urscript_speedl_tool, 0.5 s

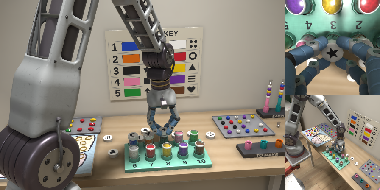R 57 460 784, 6 100 -3, -100 6 -8, 11, tips 19 -14 145, 18 14 145, -18 11 145, -18 -11 145. Camera 537, -1 39 92, 100 3 0

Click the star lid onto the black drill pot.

speedl(in_tool([-0.001, 0.002, 0.023, 0.01, 0.01, 0.00]), a=5)
rq_move(254)
set_thumb([0.000, 0.000, 0.000])
set_index([0.000, 0.002, 0.002])
set_middle([0.000, 0.000, 0.000])
set_ring([0.000, 0.000, 0.000])
